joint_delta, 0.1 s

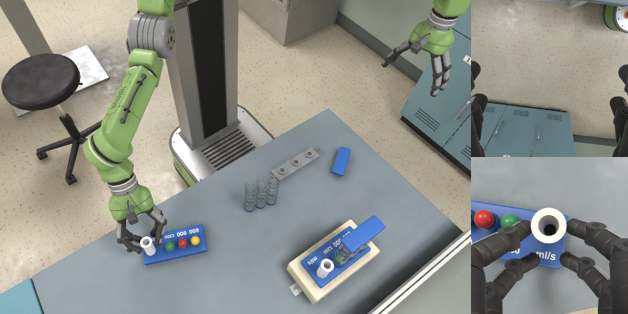R joints 48 2 32 55 39 -78 73, 491 -548 58, 46 -11 -88, -22 -97 1, 31, tips 18 -23 147, 18 24 147, -18 18 146, -18 -18 145. L joints 6 9 48 54 127 142 124, 574 239 206, 3 -2 -100, -100 -7 -3, 126, tips 18 74 147, 18 -74 147, -18 -74 147, -18 74 147. Torso joints 821. Camera 863 -557 867, -45 33 -83, 59 81 0

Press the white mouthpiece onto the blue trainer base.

R500500500500500500500501t500499500i500500499m500505501r500495501
